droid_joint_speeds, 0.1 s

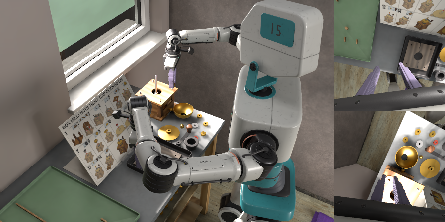R joints 88 69 -87 93 -91 91 -155, 463 -418 147, 0 0 -100, 2 100 0, 23. L joints 104 35 -98 102 -79 88 68, 450 139 197, 0 0 -100, 5 -100 0, 61. Torso joints 377. Base. Camera 140 1009 1215, 18 -74 -65, -97 -24 0

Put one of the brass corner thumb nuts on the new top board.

[-0.07, -0.01, -0.02, -0.01, -0.03, -0.09, 0.00, 1.00, 0.00, 0.00, 0.00, 0.00, 0.00, 0.00, 0.00, 0.52, 0.000, 0.000, 0.000, 0.00]
